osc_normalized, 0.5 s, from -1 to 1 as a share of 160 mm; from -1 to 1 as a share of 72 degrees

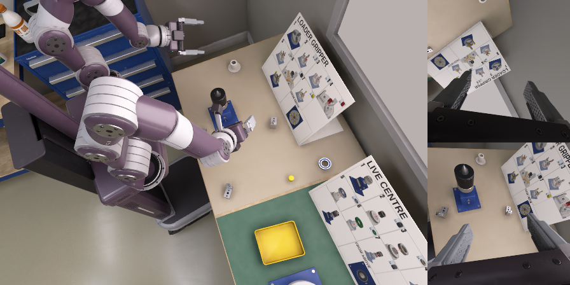R 380 -215 301, 50 46 -73, 86 -33 39, 94. L 445 161 315, 87 -17 -47, 45 66 60, 91. Base. Camera 242 -560 1085, 6 39 -92, 87 -48 -15

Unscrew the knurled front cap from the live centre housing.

[0.000, 0.000, 0.000, 0.000, 0.000, 0.000, -1.00, -0.058, -0.489, -0.209, 0.383, 0.231, -0.367, -0.94, 0.000, 0.000, 0.000]
